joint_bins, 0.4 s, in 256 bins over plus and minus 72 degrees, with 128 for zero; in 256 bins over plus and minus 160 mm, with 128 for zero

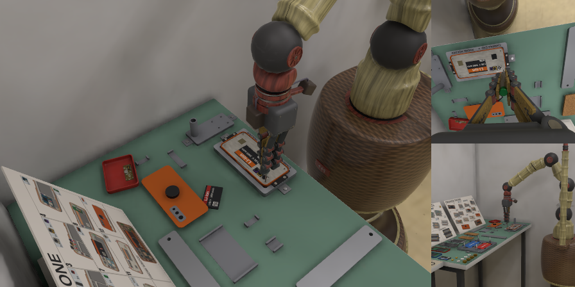R joints -10 -4 27 104 0 53 10, 492 86 941, 0 0 -100, -1 100 0, 10. Torso joints 90. Base. Camera 843 512 1567, -33 -61 -72, -86 51 -4

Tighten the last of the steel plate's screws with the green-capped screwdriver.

131 125 127 129 128 130 96 0 128 128 128 128
